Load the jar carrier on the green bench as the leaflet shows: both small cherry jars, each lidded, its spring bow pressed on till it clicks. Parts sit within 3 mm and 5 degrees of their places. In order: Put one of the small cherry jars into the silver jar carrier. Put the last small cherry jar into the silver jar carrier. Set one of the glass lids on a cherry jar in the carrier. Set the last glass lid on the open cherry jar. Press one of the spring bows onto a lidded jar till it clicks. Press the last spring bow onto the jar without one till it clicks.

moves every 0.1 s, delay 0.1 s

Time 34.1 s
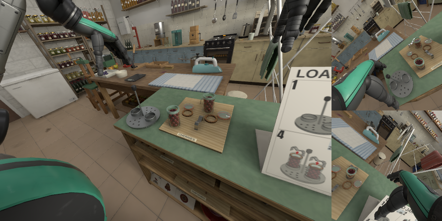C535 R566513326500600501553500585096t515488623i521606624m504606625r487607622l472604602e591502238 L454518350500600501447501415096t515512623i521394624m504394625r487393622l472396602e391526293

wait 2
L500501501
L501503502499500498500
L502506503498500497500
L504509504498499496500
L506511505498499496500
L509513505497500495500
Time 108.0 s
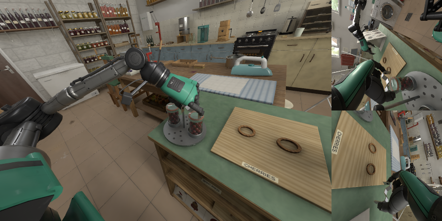C535 R605565290549587512478499598040t516509624i515584625m506545563r490543556l478541551e616521182 L514556329532587538423500564040t514490624i514416625m506455563r490457556l478458550e404536308

L514517514
L513518514
L508516508
L503513503
L500510500
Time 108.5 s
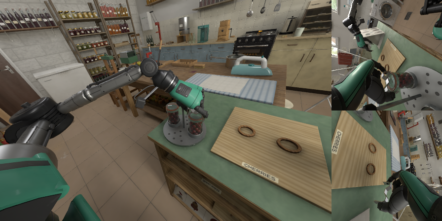C535 R605565290549587511478499598040t516509624i515584625m506545563r490543556l478541551e616521182 L519565334532587538424500565040t514490624i514416625m506455563r490457556l478458550e409538311

L500509500
L500512500
L500515500
L500517501t507458490
L500518501
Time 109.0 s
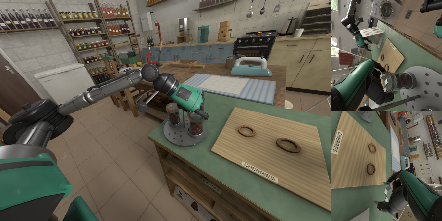C535 R605565291549587512478499598040t516509624i515584625m506545563r490543556l478541551e616521183 L519567335533586539423500564040t510491624i513416625m506455563r490457556l478458550e409539312

hold
hold
L501508502
L501500502
L501494502
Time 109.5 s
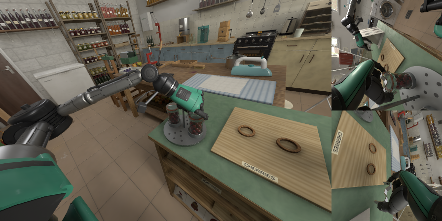C535 R605565291549587512478499598040t516509624i515584625m506545563r490543556l478541551e616521183 L519566335533586539423500564040t509491624i513416625m506455563r490457556l478458550e409539311

L500490501
L500490500t505458490
hold
hold
Lt501458490
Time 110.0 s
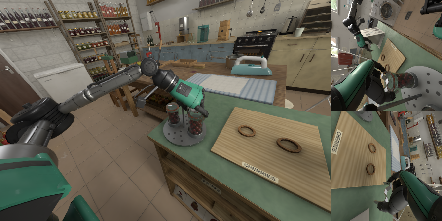C535 R605564290549587512478499598040t516509624i515584625m506545563r490543556l478541551e616521182 L519564335532587538424500565040t514491624i514416625m506455563r490457556l478458550e410539312

Lt501461491i505537491
L500501499t500468494i504531494
L500503499t501472496i503527496
L500504499501500501500t501476497i501524497
L499504499t501478498i501522498
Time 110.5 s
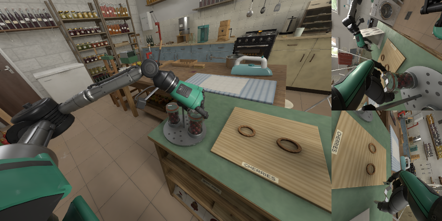C535 R605565290549587512478499598040t516509624i515584625m506545563r490543556l478541551e616521182 L519565335532587538424500565041t511491624i516416625m506455563r490457556l478458550e410539312

Lt502480498i501520498
Lt501481498i501519498
Lt501482498i501518498
L500500500t501482499
Lt501483499i501517499
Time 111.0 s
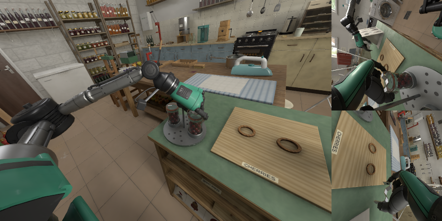C535 R605565290549587512478499598040t516509624i515584625m506545563r490543556l478541551e616521182 L519566334531587539424499565041t511491624i516416625m506455563r490457556l478458550e409539312

L500499500500499500500
L500498500500498500500t501483499i501516499
L500498500500497500500
L500498499500497500500
L499499499
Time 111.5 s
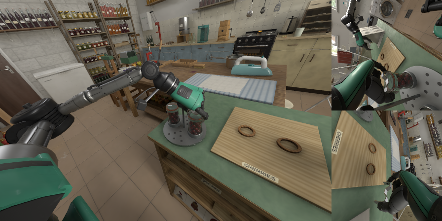C535 R605565290549587511478499598040t516509624i515584625m506545563r490543556l478541551e616521182 L519565335530587539422499562041t512491624i516415626m506455563r490457556l478458550e409539311

L499501499500498499500
hold
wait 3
L500500500
Lt500492500i500508500
Lt501500500i500501500
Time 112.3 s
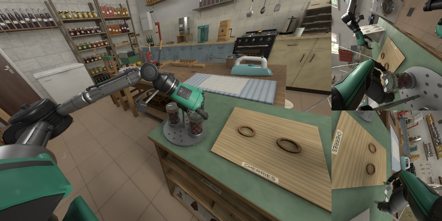C535 R605565290549587512478499598040t516509624i515584625m506545563r490543556l478541551e616521182 L519566334530587540420500561041t511492624i516415626m506455563r490457556l478458550e408539311

Lt500501500i500499500
Lt500501500i500498500
Lt499501500i500497500
Lt500502500i500497500
Lt500503500i500497500
hold
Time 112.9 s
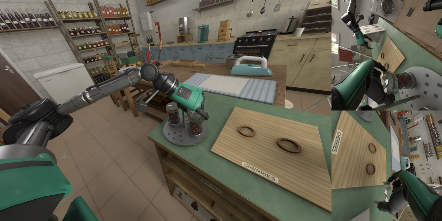C535 R605565290549587512478499598040t516509624i515584625m506545563r490543556l478541551e616521182 L519566334530587540420500561047t511495624i515412626m506455563r490457556l478458550e409539311

L498495497t502502500i500498500m500501505r500501502l500501501
L493487493t503501500m500501506r500502506l501502505
L485479490t503500500m500500506l500501504
L477473489m500500506r500501503l501502504
L468475499m500500505r500502503l500501504
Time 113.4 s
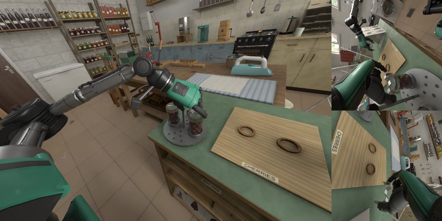C535 R605565290549587512478499598040t516509624i515584625m506545563r490543556l478541551e616521182 L515560331530587540420500561050t514497624i515410626m506456569r490459561l478459555e406538309

L460483514t501500500m500500504r500502503
L455492526r500500504l500500503
L454495531m500500501r500500502
L455495532m500500501
L455494531r500500501l501500501
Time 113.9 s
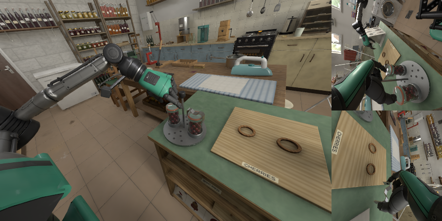C535 R605565290549587512478499598040t516509624i515584625m506545563r490543556l478541551e616521182 L494553340530586540420500561050t515497624i515410626m506456574r490460565l478461559e395535299

L457495529
L460495527
L466496523
L475497517
L485498510
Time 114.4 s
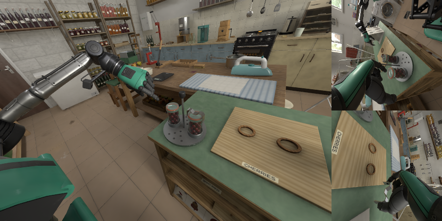C535 R605565290549587512478499598040t516509624i515584625m506545563r490543556l478541551e616521182 L474551353531587540421500561050t515497624i515410626m506456574r490460566l479461560e391534293

Rt502541490 L493499504
hold
L500500500
hold
hold
B500500501
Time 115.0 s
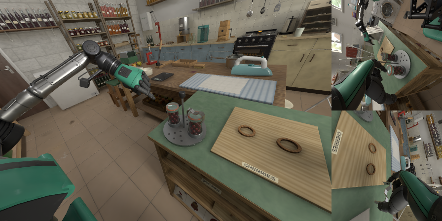C535 R605565290549587512478499598040t515509624i515584625m506545563r490543556l478541551e616521182 L471550355530587540420500561050t515497624i515410626m506456574r490460566l479461560e391534293

B500502509
B500506524
B500511541
B499515555
B499517565
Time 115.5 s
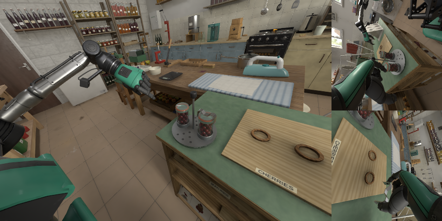C535 R605565290548587512478499598040t515509624i515584625m506545563r490543556l478541551e616521179 L471550355530587540420499561050t515497624i515410626m506456574r490460566l479461560e393534295

B499518570
B499518571
B499517567
B499515558
B500512544
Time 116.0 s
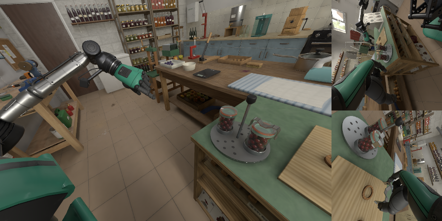C535 R605565290549587511478500598040t515509624i515584625m506545563r490543556l478541551e616521179 L471550355530587540420500561050t515497624i515410626m506456574r490460566l479461560e394534294

B500507527
hold
hold
hold
hold
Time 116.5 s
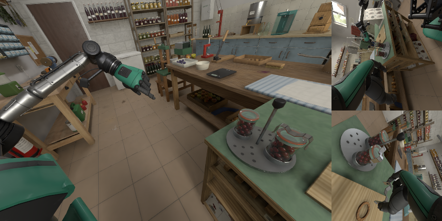C535 R605565290549587511478499598040t515509624i515584625m506545563r490543556l478541551e616521182 L471550355530587540420500561050t515497624i515410626m506456574r490460566l479461560e390534293

Rt504541490
hold
hold
R500489499
R499477500
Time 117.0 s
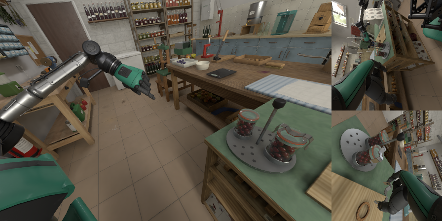C535 R605565290549587511478499598040t515509624i515584625m506545563r490543556l478541551e616521182 L471550355530587540420500561050t515497624i515410626m506456574r490460566l479461560e391534293

R493465502500499500500
R483462503
R466474504500497500500
R451491505500495500500e496481519
R443502506500495500500e495479525
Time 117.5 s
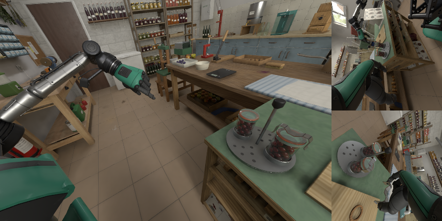C535 R595551291548587513475499597040t515509624i515584625m506545563r490543556l478541551e615516185 L471550355530587540420500561050t515497624i515410626m506456574r490460566l479461560e391534293

R443503507500495500500e493479530
R443504508500494500500e491479534
R444504510500494500500e488479537
R447503518500494501500e484480543
R453503528500494501500
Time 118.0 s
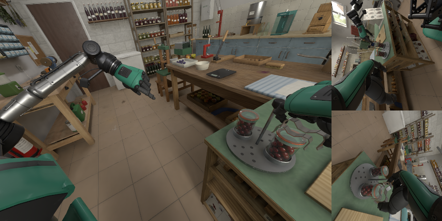C535 R566552296547586517466500594040t515509624i515584625m506545563r490543556l478541551e611505201 L471550355530587540420500561050t515497624i515410626m506456574r490460566l479461560e391533293

R461502540500494500500
R471502546500494500500
R488504547500494501500
R503506542501495501500
R514507531501496500500e499509512
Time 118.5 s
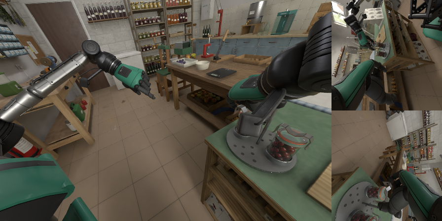C536 R551554316545587521457501590040t515509624i515584625m506545563r490543556l478541551e601500224 L471550355530587540420500561050t515497624i515410626m506456574r490460566l479461560e391533293

R517507519501497500500e502506503
R513504508
hold
hold
hold
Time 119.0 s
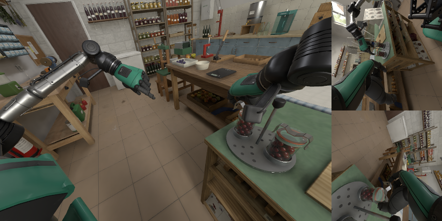C535 R556556323544587523454500589040t515509624i515584625m506545563r490543556l478541551e601503227 L471550355530587540420500561050t515497624i515410626m506456574r490460566l479461560e391534293

R507505504
R514511507501500499500
R518516509
R516516508
R510515505
R503512501
